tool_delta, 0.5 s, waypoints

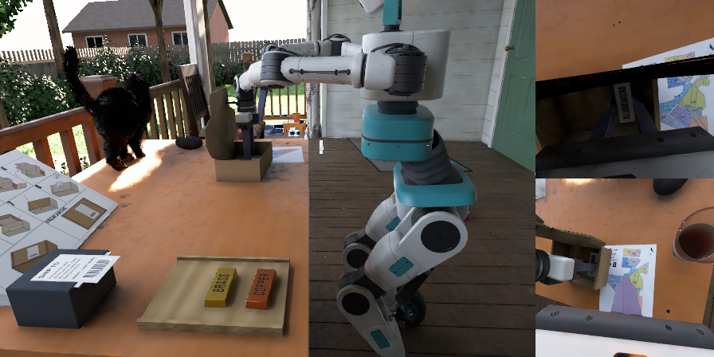R -44 274 1431, -20 93 -31, 14 34 93, 0. L -83 381 1260, 0 100 0, 18 0 98, 37. Base. Camera 413, -2 35 94, 100 5 0

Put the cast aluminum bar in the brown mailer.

R500500500500500500501 L501499517501501500511 B500500500
